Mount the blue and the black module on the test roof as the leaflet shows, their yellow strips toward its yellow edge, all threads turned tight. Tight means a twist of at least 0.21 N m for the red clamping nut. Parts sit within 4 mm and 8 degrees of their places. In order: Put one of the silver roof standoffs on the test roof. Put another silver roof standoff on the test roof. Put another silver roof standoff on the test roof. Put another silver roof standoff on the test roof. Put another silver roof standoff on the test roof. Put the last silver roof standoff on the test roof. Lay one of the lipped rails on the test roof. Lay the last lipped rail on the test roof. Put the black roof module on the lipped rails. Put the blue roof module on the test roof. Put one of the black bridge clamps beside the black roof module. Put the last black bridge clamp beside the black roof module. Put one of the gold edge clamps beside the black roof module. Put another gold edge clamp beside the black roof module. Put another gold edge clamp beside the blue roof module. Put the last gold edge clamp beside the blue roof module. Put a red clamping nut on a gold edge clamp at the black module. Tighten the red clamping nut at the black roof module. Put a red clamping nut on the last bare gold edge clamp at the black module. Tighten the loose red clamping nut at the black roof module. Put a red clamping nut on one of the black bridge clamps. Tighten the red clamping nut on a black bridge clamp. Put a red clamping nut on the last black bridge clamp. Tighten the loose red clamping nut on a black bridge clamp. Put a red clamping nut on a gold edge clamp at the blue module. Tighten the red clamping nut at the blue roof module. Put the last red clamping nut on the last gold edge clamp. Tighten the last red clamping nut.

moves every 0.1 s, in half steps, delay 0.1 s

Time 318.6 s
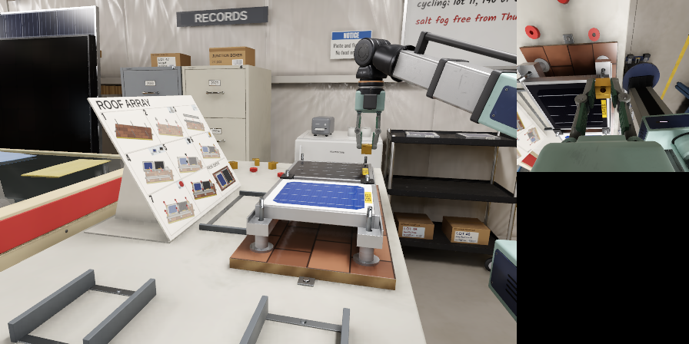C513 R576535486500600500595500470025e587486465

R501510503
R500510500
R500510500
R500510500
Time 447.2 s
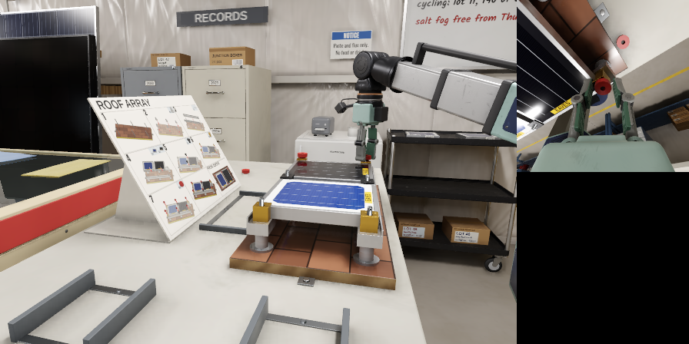C513 R575543486500600500578500562034e586492464

R500500500500456500500
R500500500500414500500
R500500500500384500500
R500500500500370500500
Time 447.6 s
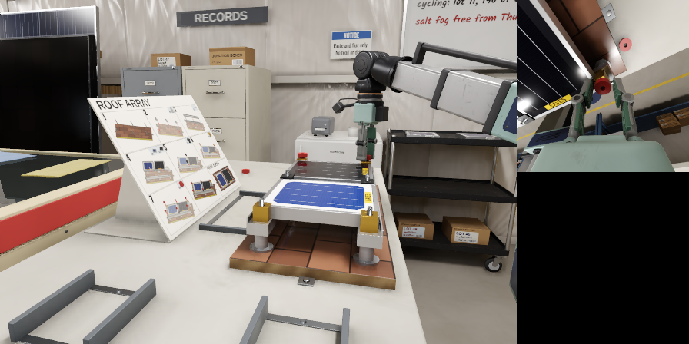C513 R575543486500600500564500577034e586492464

R500500500500366500500
R500500500500364500500
R500500500500364500500
R500500500500362500500
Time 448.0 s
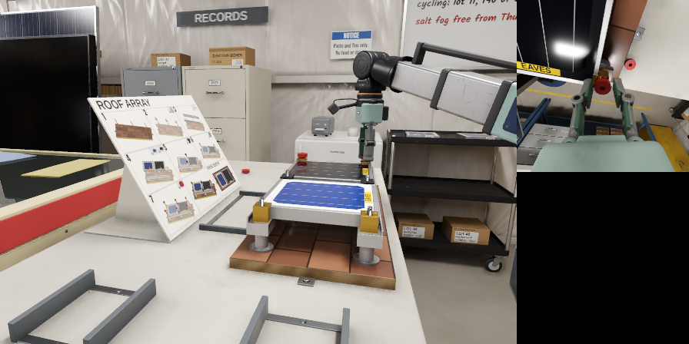C513 R575543486500600500494500600034e586492464

R500500500500362500500
R500500500500364500500
R500500500500364500500
R500500500500364500500
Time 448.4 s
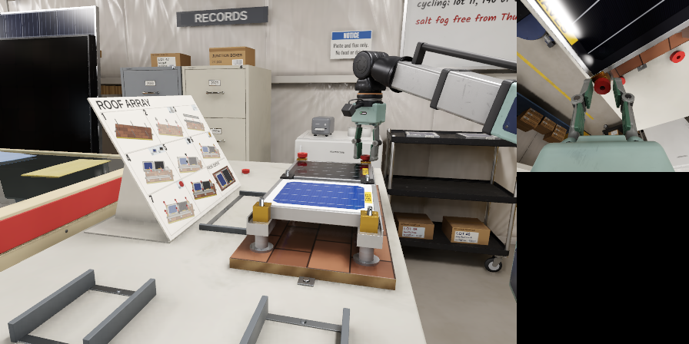C513 R575543486500600500425500567034e586492464

R500500500500364500500
R500500500500364500500
R500500500500364500500
R500500500500362500500
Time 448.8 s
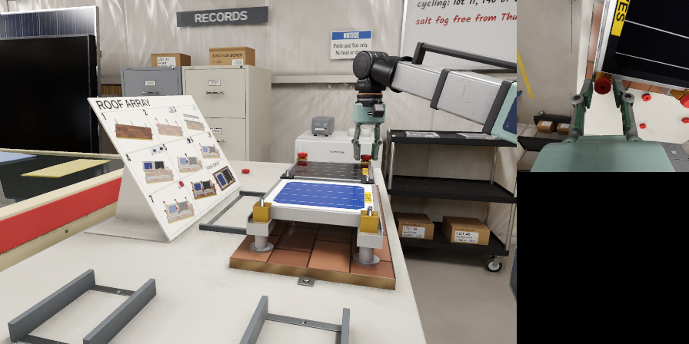C513 R575543486500600500400500495034e586492464

R500500500500362500500
R500500500500364500500
R500500500500364500500
R500500500500364500500
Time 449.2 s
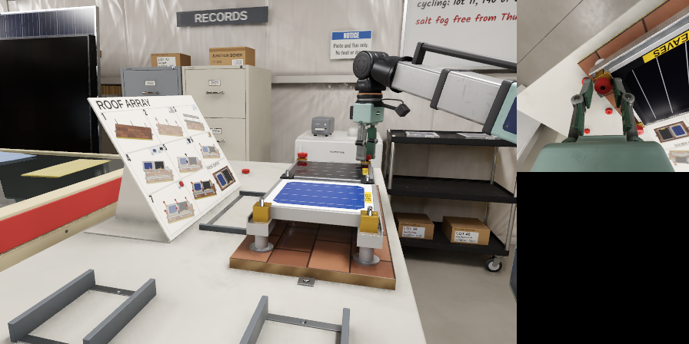C513 R575543486500600500433500426034e586492464

R500500500500364500500
R500500500500364500500
R500500500500364500500
R500500500500362500500
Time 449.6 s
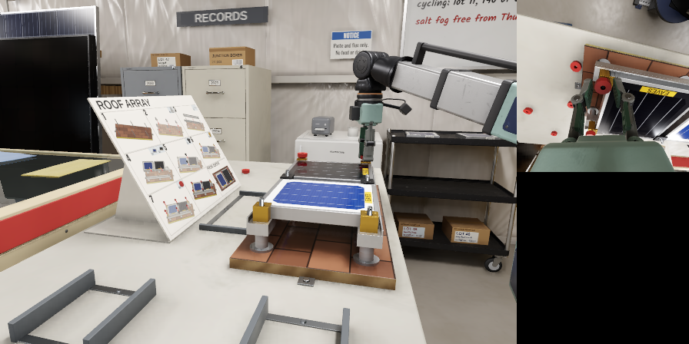C513 R575543486500600500504500400034e586492464

R500500500500362500500
R500500500500362500500
R500500500500364500500
R500500500500364500500
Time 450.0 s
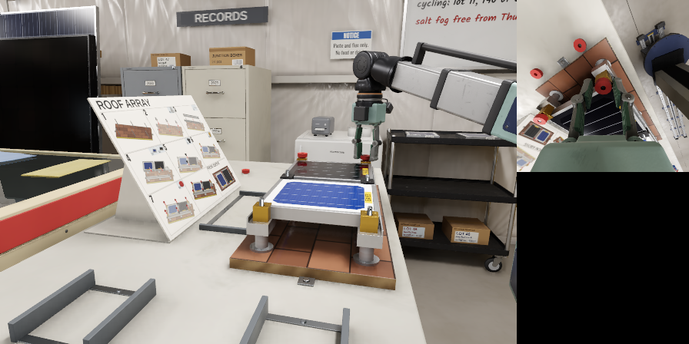C513 R575543486500600500574500433034e586492464

R500500500500364500500
R500500500500370500500
R500500500500406500500
hold
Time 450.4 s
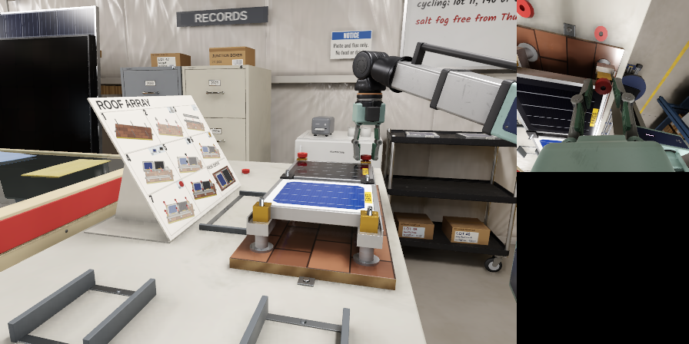C513 R575543486500600500600500503034e586492464

hold
R500500500500496500486
hold
hold
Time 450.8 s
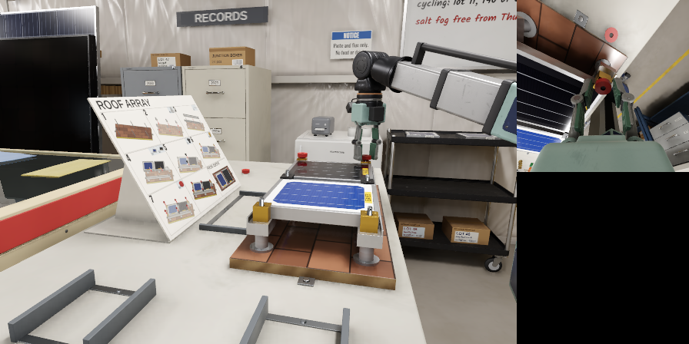C513 R575543486500600500597500525034e586492464

hold
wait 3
R500500500500500500490
hold
hold
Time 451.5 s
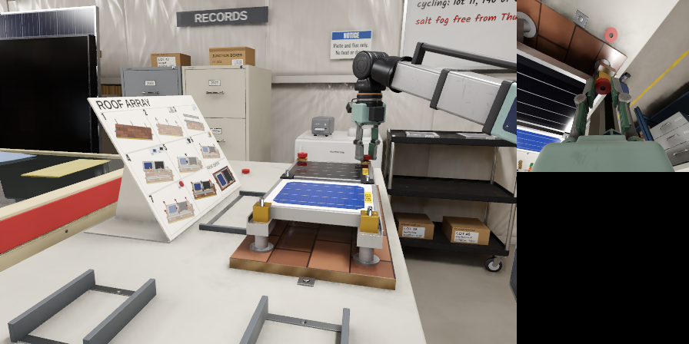C513 R575543486500600500597500525026e586492464

hold
hold
hold
R500500500500542500500
R500500500500586500500
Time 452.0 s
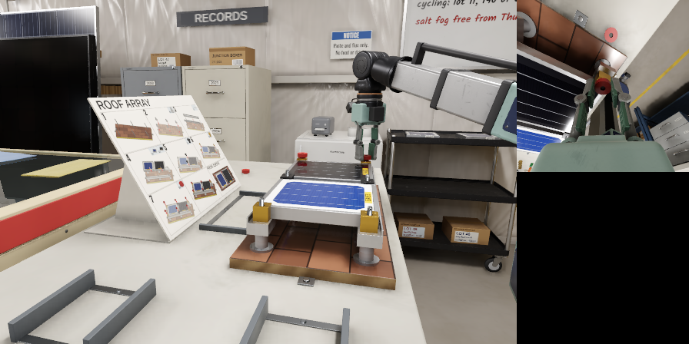C513 R575543486500600500597500525026e586492464

R500500500500620500500
R500500500500632500500
R500500500500636500500
R500500500500636500500
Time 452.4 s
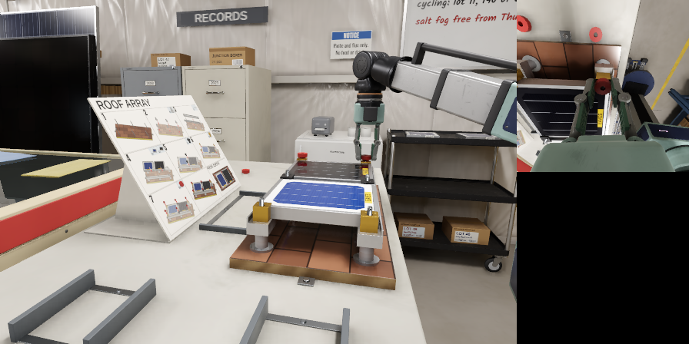C513 R575543486500600500595500470026e586492465

R500500500500636500500
R498500499500636500500
R498500499500638500500
R498500499500638500500
